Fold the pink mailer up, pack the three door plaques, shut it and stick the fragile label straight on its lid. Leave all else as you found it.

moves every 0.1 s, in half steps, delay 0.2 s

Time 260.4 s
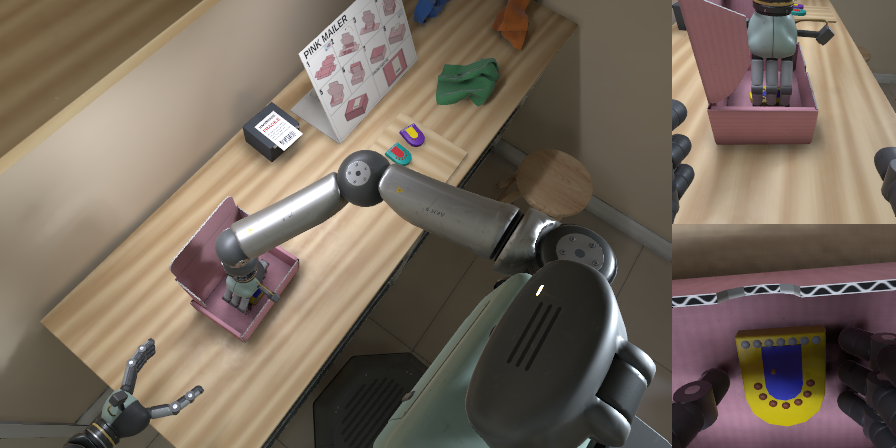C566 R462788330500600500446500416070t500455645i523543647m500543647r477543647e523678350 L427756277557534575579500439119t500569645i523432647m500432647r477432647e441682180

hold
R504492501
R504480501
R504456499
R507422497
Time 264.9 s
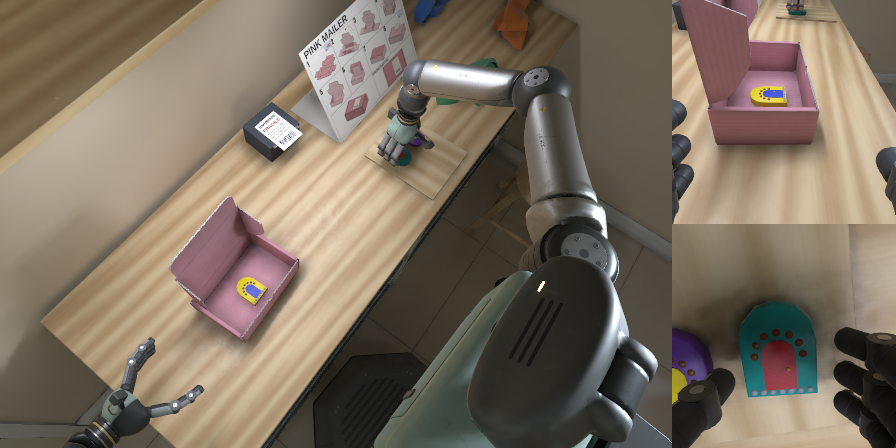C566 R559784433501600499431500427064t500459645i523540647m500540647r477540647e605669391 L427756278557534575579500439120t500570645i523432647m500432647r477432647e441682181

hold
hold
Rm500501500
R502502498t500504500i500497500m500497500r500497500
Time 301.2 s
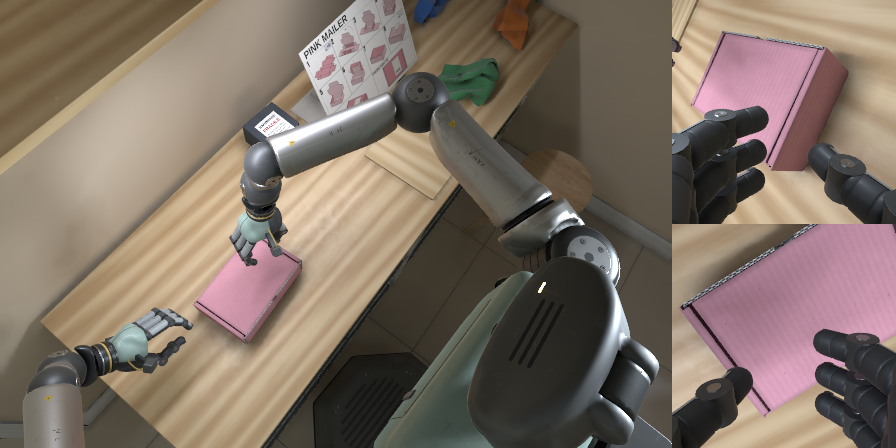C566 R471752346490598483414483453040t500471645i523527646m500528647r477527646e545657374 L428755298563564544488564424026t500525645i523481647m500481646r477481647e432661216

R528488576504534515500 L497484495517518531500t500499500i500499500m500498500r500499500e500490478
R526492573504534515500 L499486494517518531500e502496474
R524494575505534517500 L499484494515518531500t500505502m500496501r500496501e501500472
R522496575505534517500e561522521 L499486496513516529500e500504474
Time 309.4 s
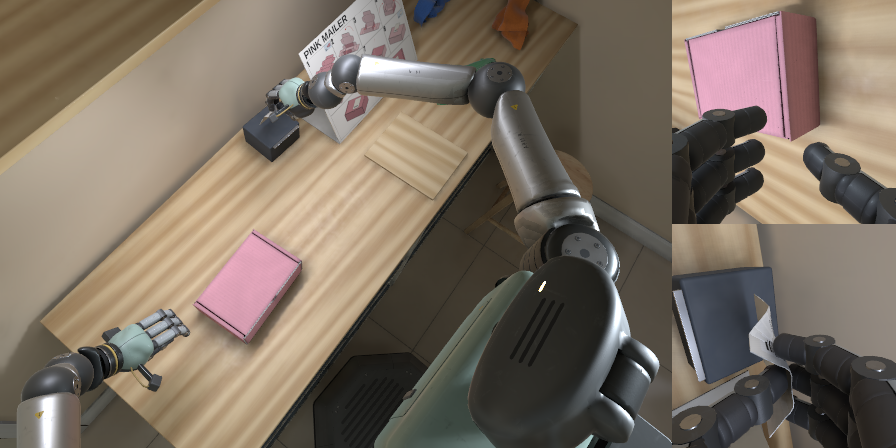C566 R477743438451576542442436550000t500494644i523503644m500507648r477503644e583667390 L426750296545576546446564446024t500522645i523480646m500480646r477480646e433658203

R496498453501498504500 L512512524
R490496405503496507500 L522524548
R487496386505496507500 L529530558500502500500
R487498388505496507500e496502499 L525528555500502502500
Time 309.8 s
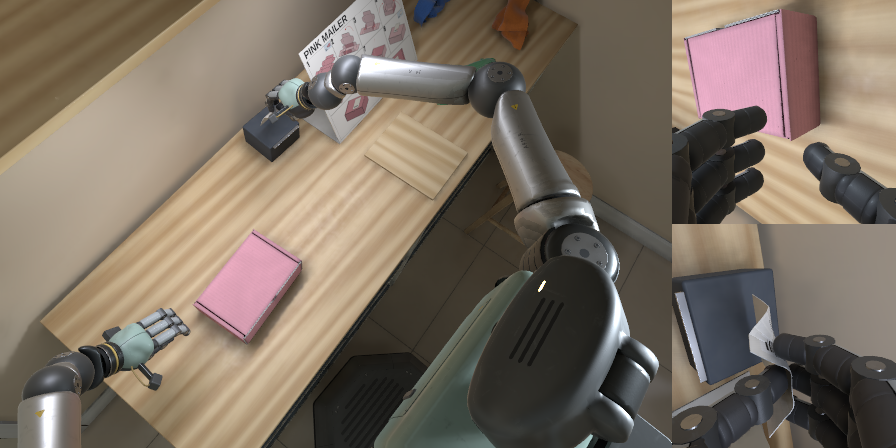C566 R476743434450576542442435549000t500494644i523503644m500507648r477503644e584667390 L427751298545576546446564446024t500522645i523480646m500480646r477480646e432659205

R487500388505496505500 L516518535
R486498392505496505500t500507496m500488494
R487498386505496507500 L502498498502500500500
R489498387505496507500e466510494 L503496496
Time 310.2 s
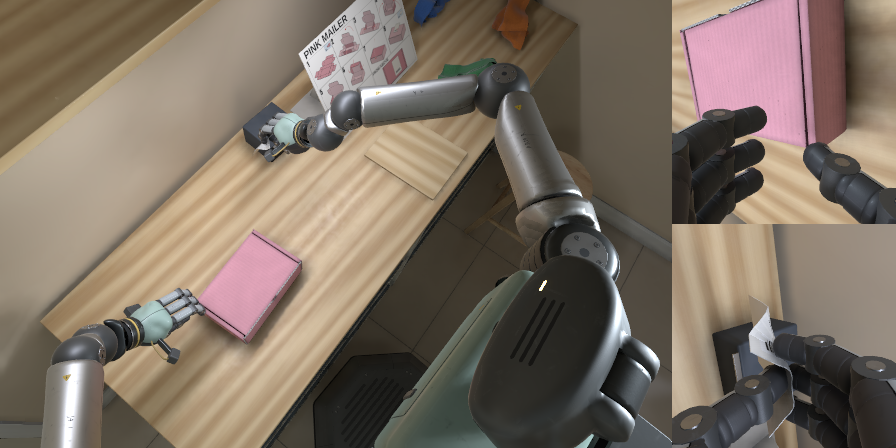C566 R473742410445572543444430545000t500494644i523503644m500507648r477503644e585668390 L431757310546577545445564446024t500522645i523480646m500480646r477480646e432663215

R487500388505496507500e455512490
R486504390505496507500e446514485
R487508388503496507500
R487508388505496507500
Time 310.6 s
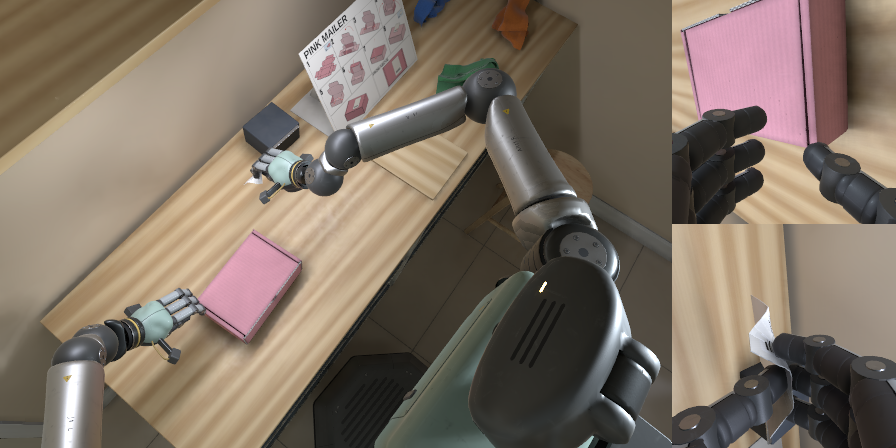C566 R470742386441567544447426541000t500494644i523503644m500507647r477503644e579670389 L432757309546577545445564447024t500522645i523480646m500480646r477480646e432663215

R488508390505496505500e428536469
R489508387505496505500e428558461 L502498498
R489510388505496507500e446596448
R490510395505498507500e462628437
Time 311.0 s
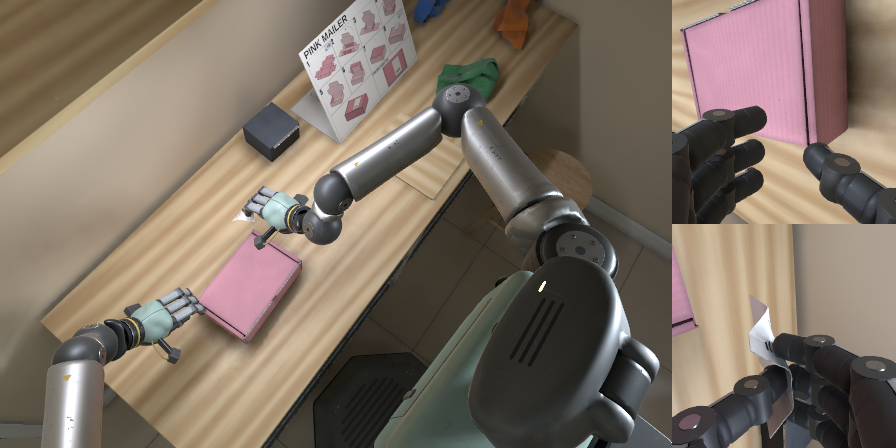C566 R467744362436563544449422537000t500494644i523503644m500507647r477503644e565677384 L431757310546577545445564447024t500522645i523480646m500480646r477480646e432663215

R494508408505498505500e478628429
R498506429503498505500e494594440
R501502460e497546469
Re495508491
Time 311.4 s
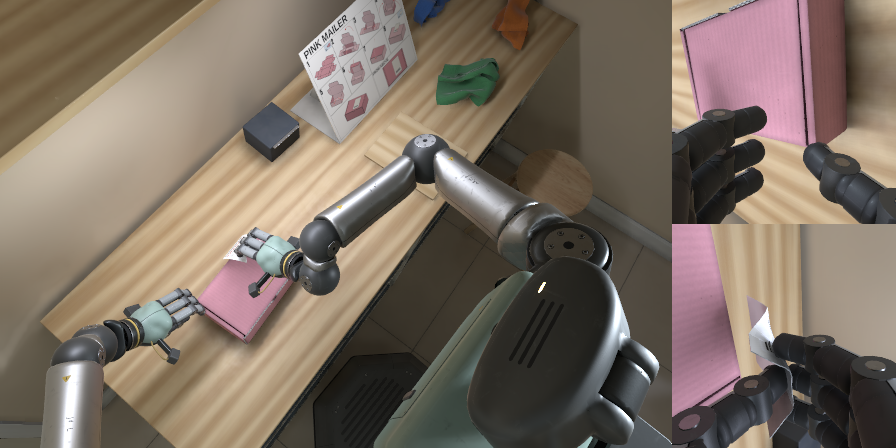C566 R464746339432558544451419533000t500494644i523503644m500507647r477503644e557702371 L431757309546577545445564447024t500522645i523480646m500480646r477480646e432663215

hold
hold
hold
hold
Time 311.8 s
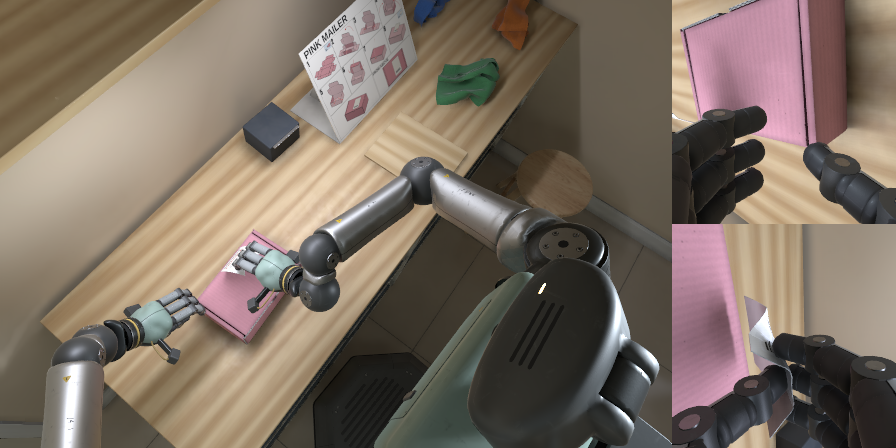C566 R464747334431557545453418532000t500494644i523503644m500507647r477503644e557709366 L431757309546577545445564447024t500522645i523480646m500480646r477480646e432663215

R506498499t500506497m500487494
hold
R506496501
hold
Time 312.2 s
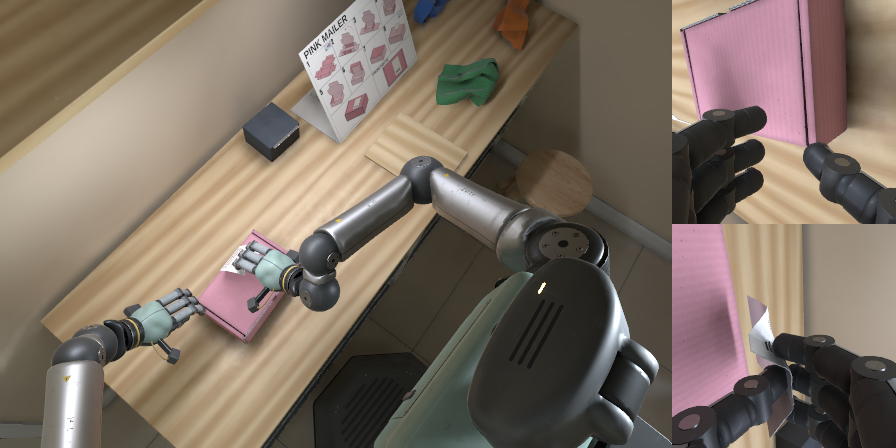C566 R464747334431557545453418532000t500494644i523503644m500507647r477503644e557709367 L431757309546577545445564447024t500522645i523480646m500480646r477480646e432663215

hold
hold
R505512497
R505526495e488452522
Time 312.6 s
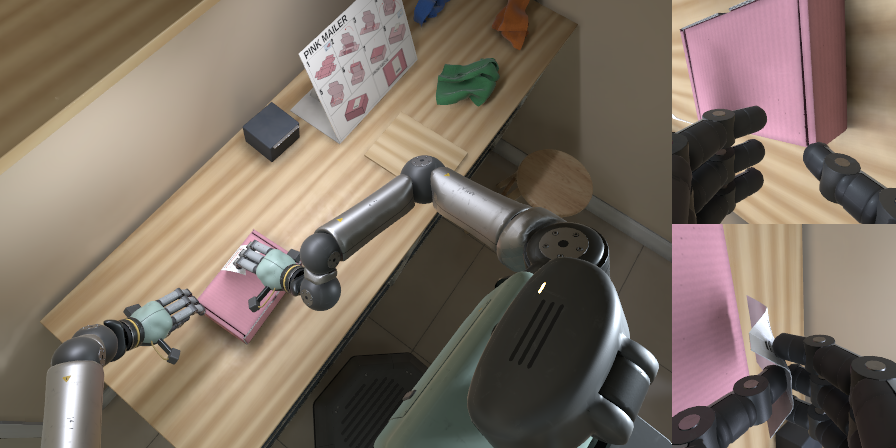C566 R464747335431557545453418532000t500494644i523503644m500507647r477503644e557709367 L431757309546577545445564447024t500522645i523480646m500480646r477480646e432663215

R505530497e488452522
R509530497500500500500e487458516
R517528493e490472510
R527526484e495488503 L508498503
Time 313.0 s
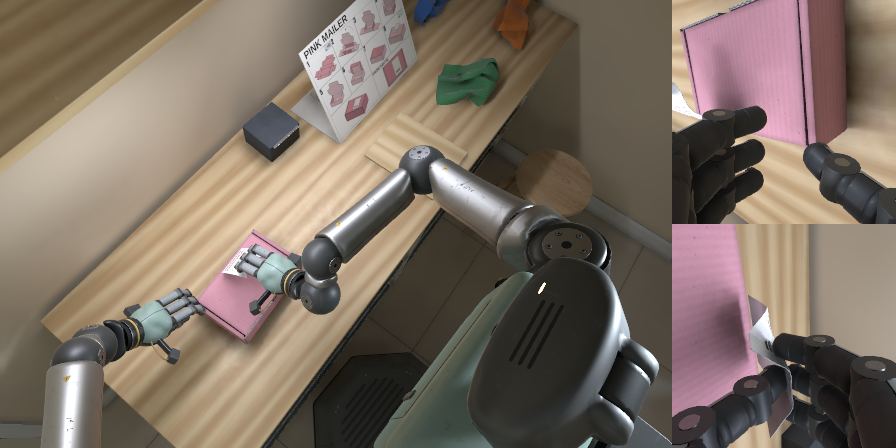C566 R464752334431557545452418532000t500494644i523503644m500507647r477503644e555703370 L431757309546577545445564447024t500522645i523480646m500480646r477480646e432663215

R530526481e494490501 L524502526
R529530483e488486498 L540504552
R523532486e484484499 L548506563
R518532487e484484497 L551508568
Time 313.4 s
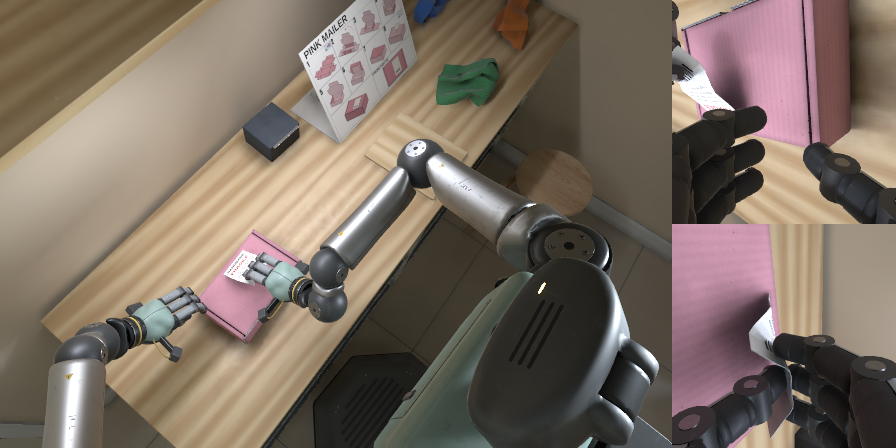C566 R469759331431557545452418532000t500494644i523503644m500507647r477503644e554700371 L433758312546576545445564447024t500522645i523480646m500480646r477480646e432663216

R511518494e490488498 L550508565
Re496494501 L550508563
R504498499 L548506563
L548510561
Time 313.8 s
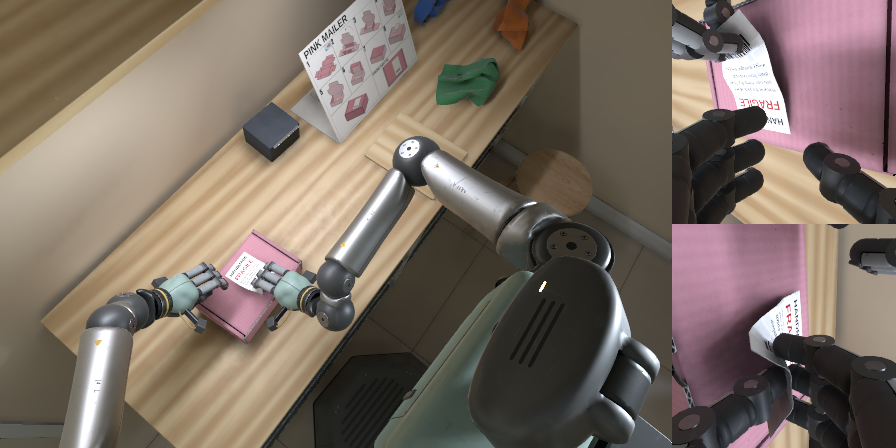C566 R472765329431557545452418532000t500494644i523503644m500507647r477503644e552697370 L443760326546577545445564446024t500522645i523480646m500480646r477480646e433666227

L547526557
L542538548e519526556
L526540527
L509528508
